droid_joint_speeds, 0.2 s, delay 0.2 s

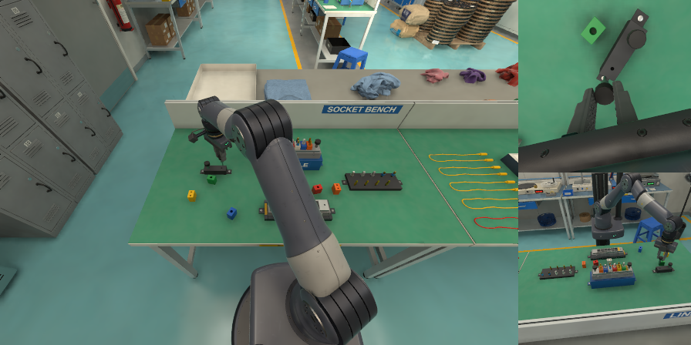R joints -31 57 51 0 72 -106, 574 313 117, 0 0 -100, 69 73 0, 23. Torso joints 494. Base. Head 0 52. Camera 17 155 713, 62 0 -78, 0 -100 0

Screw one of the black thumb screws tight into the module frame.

[0.14, -0.51, 0.90, -0.02, -0.35, -0.61, 0.86, 0.000, 0.000, 0.000, 0.00, 0.00, 0.00]
